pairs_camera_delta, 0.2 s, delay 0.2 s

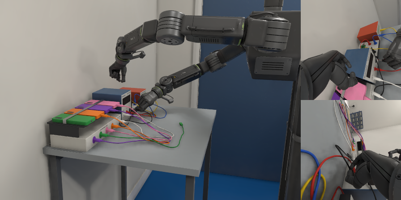R -50 58 1430, -65 74 17, -27 -2 -96, 0, tips 15 31 90, 16 46 92, 6 37 56, -8 35 50, -18 34 45. L -137 -79 1321, -1 97 24, 52 21 -83, 7, tips 15 -26 90, 15 -53 92, 5 -37 62, -8 -34 55, -18 -33 50. Base. Camera 1255, 1 -97 -24

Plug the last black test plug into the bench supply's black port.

R: position x=-2 y=+0 z=+0 rotation rx=-0.3 ry=+0.0 rz=-1.0 thumb thumb_x=+0 thumb_y=+2 thumb_z=-1 index index_x=+0 index_y=-2 index_z=-1 middle middle_x=+0 middle_y=+0 middle_z=+1 ring ring_x=+0 ring_y=-1 ring_z=+1 little little_x=+0 little_y=+0 little_z=+0 | L: position x=+0 y=+0 z=+0 grip=-1 thumb thumb_x=+0 thumb_y=+0 thumb_z=+0 index index_x=+0 index_y=+0 index_z=+0 middle middle_x=+0 middle_y=+0 middle_z=+0 ring ring_x=+0 ring_y=+0 ring_z=+0 little little_x=+0 little_y=+0 little_z=+0 | base forward=+0 left=+0 turn_left=+0.0
